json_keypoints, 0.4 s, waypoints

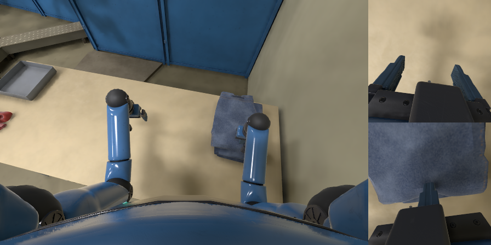R 434 -283 919, 11 -3 -99, -23 -97 0, 0. L 526 239 983, 24 0 -97, 0 -100 0, 94. Base. Head 0 60. Camera 97 0 1685, 50 0 -87, 0 -100 0
{"right": {"points": [420.3, -279.1, 1038.5, 436.2, -273.0, 919.3, 431.5, -292.4, 919.4]}, "left": {"points": [496.8, 238.9, 1099.9, 525.8, 182.0, 983.4, 525.9, 296.0, 983.5]}, "base": [0.0, 0.0, 0.000], "head": [0.000, 1.049]}

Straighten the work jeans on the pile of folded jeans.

{"right": {"points": [412.4, -275.4, 1017.3, 426.8, -266.5, 897.9, 421.2, -289.9, 897.9]}, "left": {"points": [496.9, 238.9, 1099.8, 525.9, 182.0, 983.3, 526.0, 296.0, 983.4]}, "base": [0.0, -0.1, 0.000], "head": [-0.002, 1.049]}
